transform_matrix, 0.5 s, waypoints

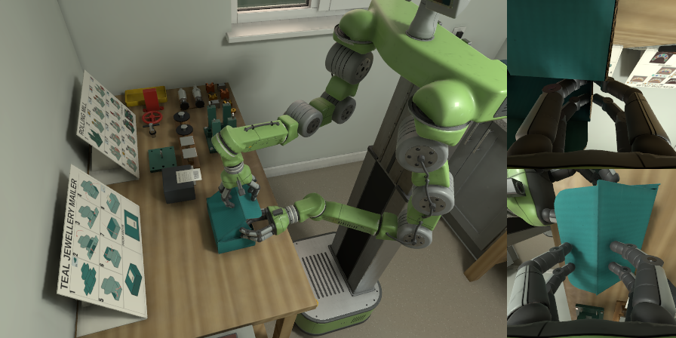R 482 -4 1010, -15 0 -99, 99 2 -15, 56, tips 18 -36 146, 18 36 147, -18 36 147, -18 -36 147. L 497 88 957, 99 4 -12, -5 100 -5, 0, tips 18 8 146, 18 -7 147, -18 -8 146, -18 8 146. Base. Camera 665 683 1893, -21 -66 -72, -96 27 4
right matrix: -0.021 0.988 -0.151 0.482 1.000 0.021 -0.003 -0.004 0.001 -0.151 -0.989 1.010; gripper: 0.056; thumb: 0.018 -0.036 0.146; index: 0.018 0.036 0.147; middle: -0.018 0.036 0.147; ring: -0.018 -0.036 0.147
left matrix: -0.115 -0.048 0.992 0.497 -0.060 0.997 0.042 0.088 -0.992 -0.054 -0.118 0.957; gripper: 0.000; thumb: 0.018 0.008 0.146; index: 0.018 -0.007 0.147; middle: -0.018 -0.008 0.146; ring: -0.018 0.008 0.146
base: 0.000 0.000 0.000

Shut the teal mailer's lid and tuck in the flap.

right matrix: -0.022 0.988 -0.153 0.482 1.000 0.021 -0.003 -0.004 0.001 -0.153 -0.988 1.010; thumb: 0.018 -0.036 0.147
left matrix: -0.119 -0.048 0.992 0.476 -0.057 0.997 0.042 0.088 -0.991 -0.052 -0.121 0.958; gripper: 0.026; thumb: 0.018 0.024 0.146; index: 0.018 -0.021 0.147; middle: -0.018 -0.020 0.146; ring: -0.018 0.021 0.146
